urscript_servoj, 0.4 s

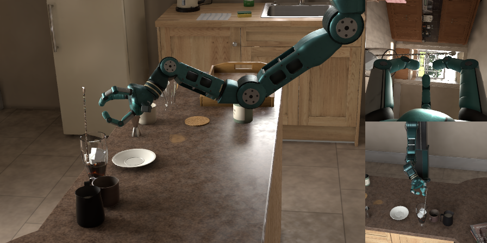R joints -9 48 69 33 -75 -2, 783 218 280, 88 47 -7, 28 -38 88, 30, tips 0 -23 137, 20 12 137, -20 12 137. Torso joints 755. Camera 191 1840 902, 19 -91 -37, -98 -19 -5
servoj([-0.1567, 0.8311, 1.1965, 0.5691, -1.3175, -0.0315])
rq_move(203)
set_thumb([0.000, -0.023, 0.137])
set_index([0.020, 0.012, 0.137])
set_middle([-0.020, 0.012, 0.137])
set_torso([0.755])

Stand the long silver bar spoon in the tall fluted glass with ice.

servoj([-0.1198, 0.7238, 1.5311, 0.5769, -1.5234, 0.0648])
rq_move(202)
set_index([0.021, 0.011, 0.137])
set_middle([-0.021, 0.012, 0.137])
